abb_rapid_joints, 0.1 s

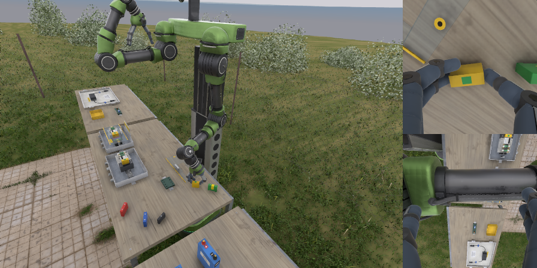R joints 5 79 132 3 109 -3, 240 -240 1632, 0 0 -100, 100 0 0, 126, tips 0 -75 146, 12 74 147, -12 74 147. L joints 14 -22 107 -36 -100 -80, 251 320 922, -10 -8 -99, -47 88 -3, 32, tips 0 25 144, 12 -19 145, -12 -30 147. Torso joints 836. Base. Camera 814 943 1800, -58 -62 -54, -75 66 4
T_ROB_R: MoveAbsJ [4.8,79.0,132.5,3.3,108.6,-2.6], vmax, fine, tool0;
T_ROB_R: g_MoveTo 126.1;
T_ROB_R: Set_thumb [0.0,-74.8,145.6];
T_ROB_R: Set_index [11.5,73.6,146.7];
T_ROB_R: Set_middle [-11.5,73.6,146.7];
T_ROB_L: MoveAbsJ [13.9,-22.1,106.6,-36.0,-99.6,-80.0], vmax, fine, tool0;
T_ROB_L: g_MoveTo 32.2;
T_ROB_L: Set_thumb [0.0,24.9,144.5];
T_ROB_L: Set_index [11.5,-18.7,144.7];
T_ROB_L: Set_middle [-11.5,-30.1,146.7];
Set_torso [835.9];
Set_base [0.0,0.0,0.0];

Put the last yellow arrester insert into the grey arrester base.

T_ROB_L: MoveAbsJ [10.8,-22.4,108.1,-36.4,-100.1,-81.5], vmax, fine, tool0;
T_ROB_L: g_MoveTo 17.2;
T_ROB_L: Set_thumb [0.0,16.7,142.3];
T_ROB_L: Set_index [11.5,-18.6,144.7];
T_ROB_L: Set_middle [-11.5,-16.2,143.8];
